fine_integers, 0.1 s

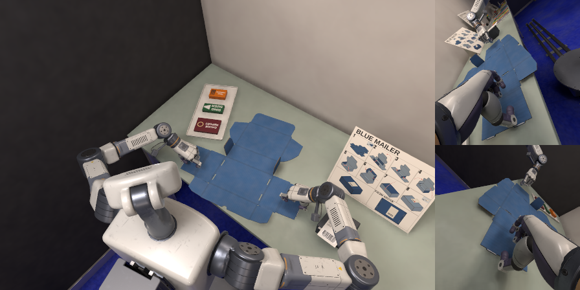R 473 -240 23, 1 13 -99, 3 99 13, 29, tips 16 16 107, 16 78 107, 6 44 74, -10 40 66, -21 39 60. L 478 246 24, -1 -14 -99, 3 99 -14, 29, tips 16 -17 107, 16 -78 108, 6 -43 74, -10 -40 66, -22 -39 60. Base. Camera -146 -382 1352, 47 35 -81, 45 -89 -12
47303,-23990,2296,450,31308,2110,2928,1568,1638,10701,1596,7764,10728,627,4367,7397,-1010,4041,6613,-2143,3917,5962,47785,24648,2379,-539,-31255,2164,2906,1553,-1655,10667,1596,-7782,10775,633,-4339,7415,-982,-4022,6577,-2158,-3903,5959,0,0,0

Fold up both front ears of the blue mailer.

43157,-20138,2780,764,31285,2251,2903,1558,1653,10693,1552,7780,10721,627,4364,7329,-1012,4039,6621,-2100,3919,5894,44457,22651,2612,-840,-31210,2362,2894,1560,-1627,10654,1598,-7785,10771,632,-4342,7382,-983,-4024,6587,-2137,-3905,5966,-6,-22,1
